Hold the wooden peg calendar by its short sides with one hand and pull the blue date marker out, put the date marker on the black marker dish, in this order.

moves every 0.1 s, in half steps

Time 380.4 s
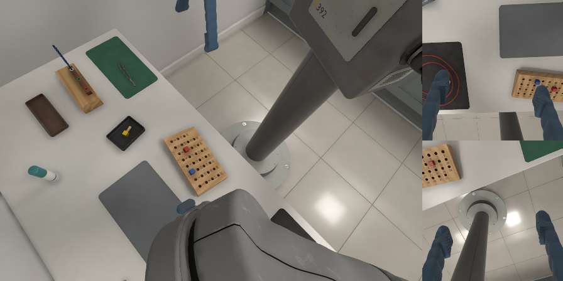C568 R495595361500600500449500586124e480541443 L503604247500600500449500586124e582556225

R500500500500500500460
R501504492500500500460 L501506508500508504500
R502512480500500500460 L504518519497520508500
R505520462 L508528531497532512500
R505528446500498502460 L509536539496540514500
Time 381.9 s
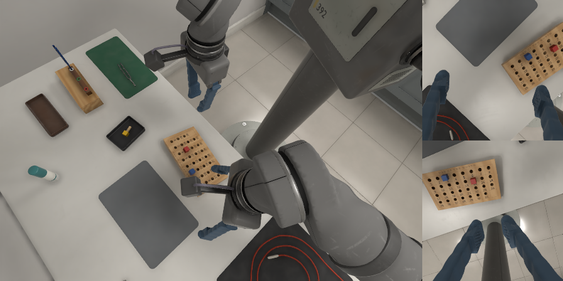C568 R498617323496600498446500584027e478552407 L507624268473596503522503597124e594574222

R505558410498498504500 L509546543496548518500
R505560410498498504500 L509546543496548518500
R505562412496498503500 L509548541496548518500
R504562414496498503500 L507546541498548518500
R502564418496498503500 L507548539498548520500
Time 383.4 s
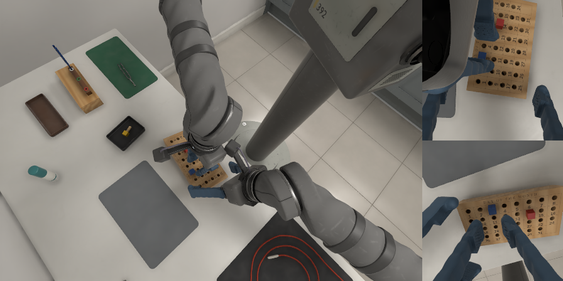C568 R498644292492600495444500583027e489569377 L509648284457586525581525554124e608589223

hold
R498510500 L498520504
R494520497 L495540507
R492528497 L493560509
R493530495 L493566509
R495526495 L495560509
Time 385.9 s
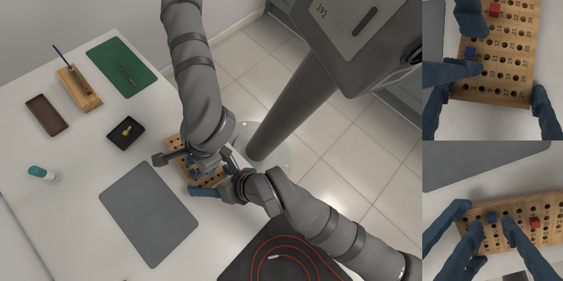C568 R497650291492600495444500583027e489573376 L508661286457587526581524554116e606596226

R495526495
R493532495
R493528495
R496518498
R498510498
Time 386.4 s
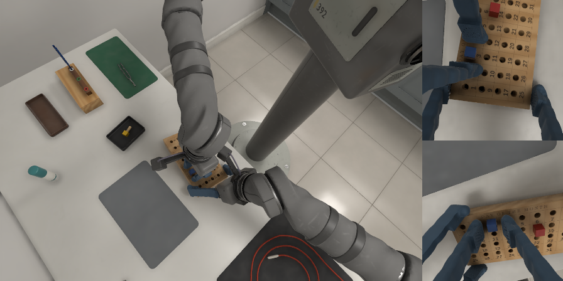C568 R496655291492600495444500583027e490576376 L508661286458587526581523554116e606596226

hold
R500502498500500500473
hold
R500500500
hold
hold
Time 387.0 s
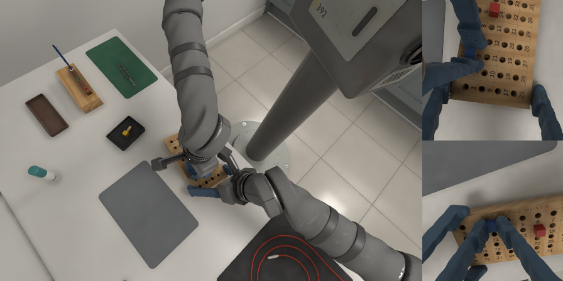C568 R496656291492600495445500583013e490576375 L508661286458587526581523554116e606596226

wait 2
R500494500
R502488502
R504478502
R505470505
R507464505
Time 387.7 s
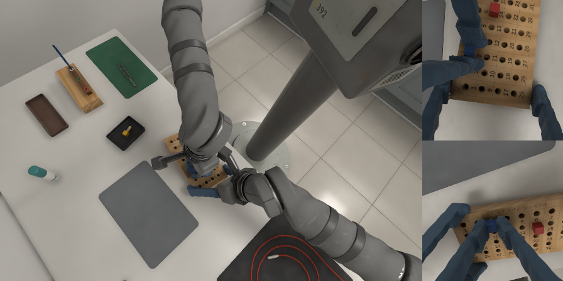C568 R496653291492600495444500583012e490575376 L508661286458587526581523554116e606596226

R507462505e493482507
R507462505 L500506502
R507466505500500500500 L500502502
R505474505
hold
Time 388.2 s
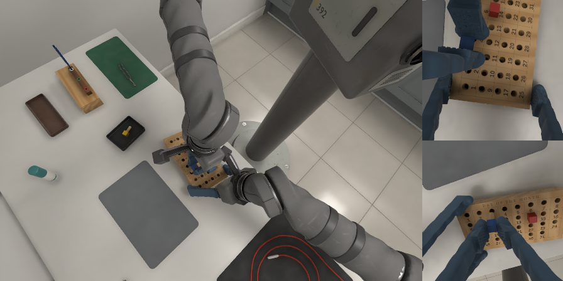C568 R498646292492600495444500583012e489571377 L508661286458587526581523554116e606596226

hold
hold
hold
R485488510497502506500 L500500502500500502510
R465476522492504513500
